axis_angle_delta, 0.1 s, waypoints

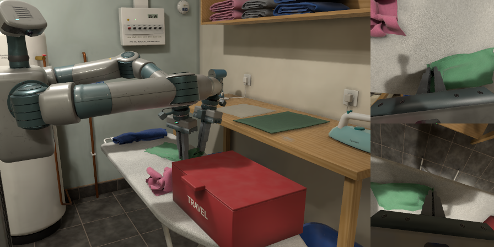R 685 -135 922, -21 0 -98, 15 -99 -3, 3. L 602 -136 901, 8 7 -99, -29 96 4, 11. Base. Camera 38 -1261 1369, 44 86 -25, 89 -46 -2

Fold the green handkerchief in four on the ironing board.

right position: -0.4 0.2 0.5; rotation: 0.63 0.78 0.03 0.2; gripper: 0.4
left position: -0.4 0.3 1.1; rotation: 0.84 0.54 -0.01 0.6; gripper: 0.9
base: 0.0 0.0 0.0
